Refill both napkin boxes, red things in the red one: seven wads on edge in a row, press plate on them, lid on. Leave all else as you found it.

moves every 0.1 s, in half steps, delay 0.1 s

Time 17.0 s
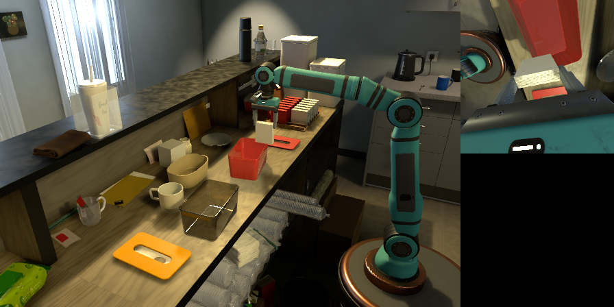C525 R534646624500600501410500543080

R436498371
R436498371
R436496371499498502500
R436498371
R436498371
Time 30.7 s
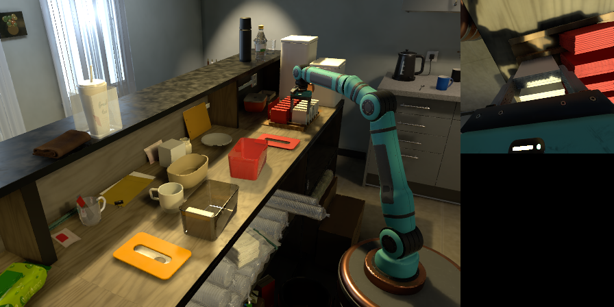C525 R596673748500600500411500547084

R502436497500500500509
R501398496
R500378490500500500497
R491382477
R482400456
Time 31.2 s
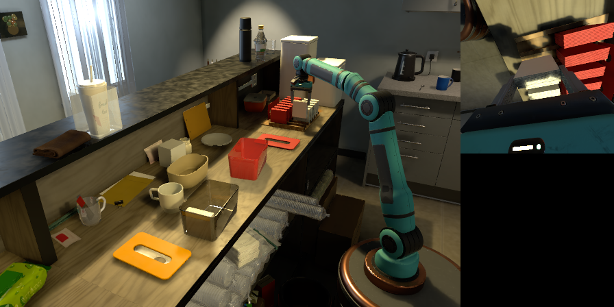C525 R596657747500600500411500547082

R465432423
R454460398
R443482381
R441494374500498500500
R439498373
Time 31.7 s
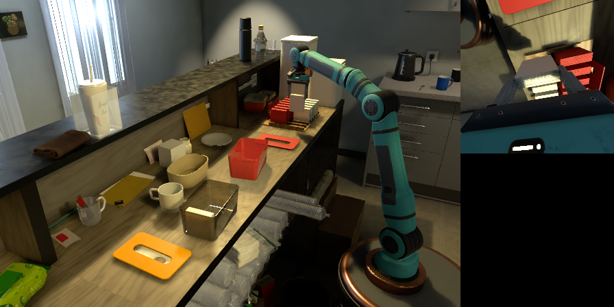C525 R587646730500600500411500546081

R440496372
R440496372
R440496372
R439498373
R439496373499498502500
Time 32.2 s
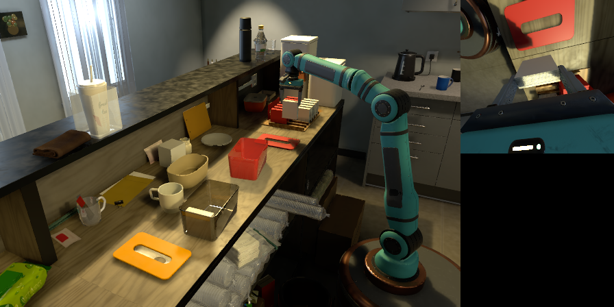C525 R574646703501600500411501546081

R439498373
R440496372
R438498371
R438496371
R437498372
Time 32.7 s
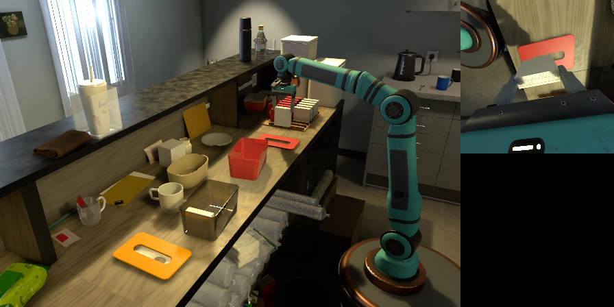C525 R561646676500600500411500545081

R439496373500498500500
R439496373
R439498373
R439498373
R440496372
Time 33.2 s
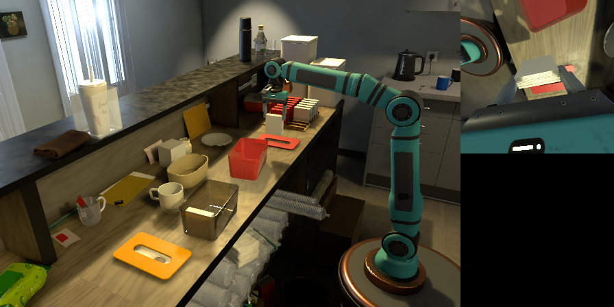C525 R547647650501600500410501544081

R440496372499498502500
R438496371
R437496372
R437496372
R439496373
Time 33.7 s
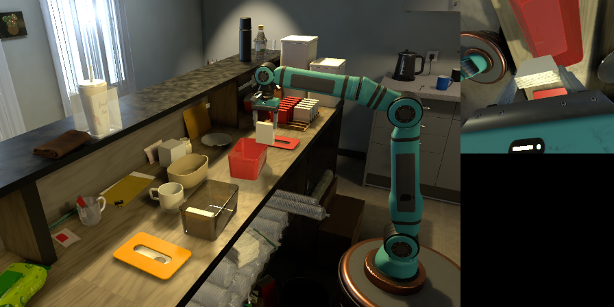C525 R534647623501600500410500544081

R439498373
R438498375
R436498374499498502500
R438496375
R439498373
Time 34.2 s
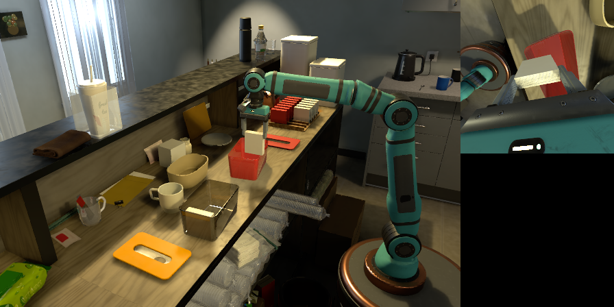C525 R521646596500600501410500543081

R439498373
R439498373
R438498375
R438498375
R438498375498498499500
